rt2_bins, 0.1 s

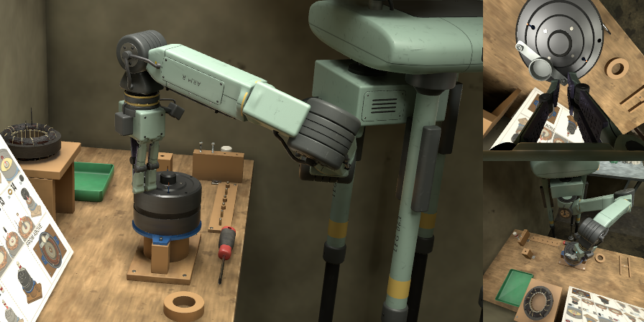R 618 18 182, -1 0 -100, -28 96 0, 13. Base. Camera 953 1373 768, -34 -87 -36, -94 34 6

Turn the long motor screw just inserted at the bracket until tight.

0 128 128 128 129 127 128 241 128 128 128
